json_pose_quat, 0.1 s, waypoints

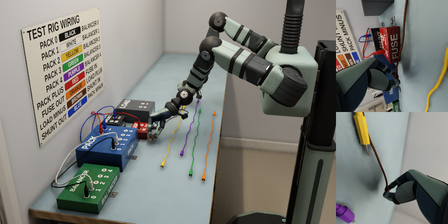R 497 -373 36, -3 -71 -71, 100 -4 0, 1, tips 12 29 104, 13 48 106, 5 37 58, -8 34 52. L 551 142 37, 7 70 -71, -99 10 0, 0, tips 12 -31 104, 13 -50 105, 5 -37 57, -8 -34 51. Base. Camera 264 1348 678, 17 -90 -40, -98 -19 1
{"right": {"position": [0.497, -0.373, 0.036], "rotation": [0.265, 0.667, 0.640, -0.276], "gripper": 0.001, "thumb": [0.012, 0.029, 0.104], "index": [0.013, 0.048, 0.106], "middle": [0.005, 0.037, 0.058], "ring": [-0.008, 0.034, 0.052]}, "left": {"position": [0.551, 0.142, 0.037], "rotation": [0.281, -0.619, 0.687, 0.256], "gripper": 0.000, "thumb": [0.012, -0.031, 0.104], "index": [0.013, -0.050, 0.105], "middle": [0.005, -0.037, 0.057], "ring": [-0.008, -0.034, 0.051]}, "base": [0.000, 0.000, 0.000]}

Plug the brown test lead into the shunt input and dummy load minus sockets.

{"right": {"position": [0.497, -0.358, 0.114], "rotation": [0.264, 0.670, 0.636, -0.278], "gripper": 0.000, "thumb": [0.013, 0.036, 0.102], "index": [0.014, 0.040, 0.104], "middle": [0.005, 0.037, 0.055], "ring": [-0.008, 0.034, 0.050]}, "left": {"position": [0.551, 0.128, 0.115], "rotation": [0.254, -0.662, 0.657, 0.256], "thumb": [0.013, -0.036, 0.103], "index": [0.014, -0.045, 0.104], "middle": [0.005, -0.037, 0.055], "ring": [-0.008, -0.035, 0.048]}, "base": [0.000, 0.000, 0.001]}
